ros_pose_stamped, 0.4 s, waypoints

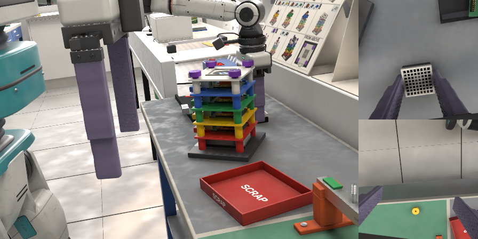R 403 -429 208, 0 0 -100, 0 100 0, 128. L 625 212 18, 0 0 -100, -22 98 0, 49. Base. Camera 510 -901 379, -7 95 -30, 99 4 -11
right_pose: {position: {x: 0.4031, y: -0.4289, z: 0.2078}, orientation: {x: 0.001, y: 1.000, z: 0.000, w: 0.000}}
right_gripper: {position: 0.1280}
left_pose: {position: {x: 0.6249, y: 0.2117, z: 0.0183}, orientation: {x: 0.110, y: -0.994, z: -0.001, w: 0.001}}
left_gripper: {position: 0.0490}
base: {forward: 0.0000, left: 0.0000, turn_left: 0.000}

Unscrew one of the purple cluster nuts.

left_pose: {position: {x: 0.6249, y: 0.2118, z: 0.0202}, orientation: {x: 0.110, y: -0.994, z: -0.002, w: 0.001}}
left_gripper: {position: 0.0620}
